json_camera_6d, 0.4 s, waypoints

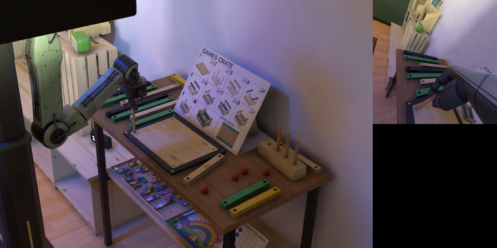R -205 -73 2322, 2 84 54, 16 -54 83, 0, tips 9 48 149, 32 64 150, 8 54 84, -14 51 75. Base. Camera 1289, 0 -85 -52
{"arm": {"position": [-0.205, -0.073, 2.322], "rotation": [-0.986, -0.069, 0.149, 0.163, -0.537, 0.828], "gripper": 0.000, "thumb": [0.009, 0.048, 0.149], "index": [0.032, 0.064, 0.150], "middle": [0.008, 0.054, 0.084], "ring": [-0.014, 0.051, 0.075]}, "base": [0.000, 0.000, 0.000]}

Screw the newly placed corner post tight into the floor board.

{"arm": {"position": [-0.206, -0.074, 2.321], "rotation": [-0.986, -0.070, 0.149, 0.163, -0.537, 0.827], "gripper": 0.000, "thumb": [0.019, 0.052, 0.148], "index": [0.027, 0.060, 0.149], "middle": [0.008, 0.054, 0.084], "ring": [-0.014, 0.051, 0.074]}, "base": [0.000, 0.000, 0.000]}
